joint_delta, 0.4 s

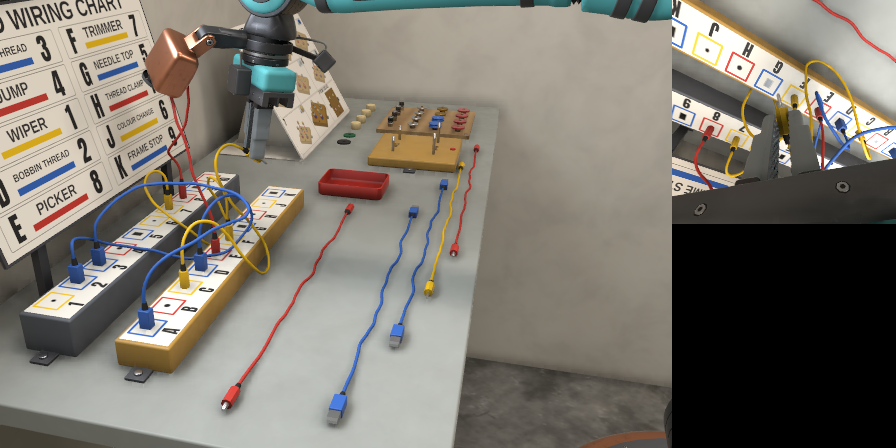R joints 0 5 89 5 77 -49, 745 15 166, 14 8 -99, -73 68 -5, 11. Base. Camera 359 843 455, 28 -87 -41, -95 -31 0

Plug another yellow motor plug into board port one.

R395464559539211821489 B500500500
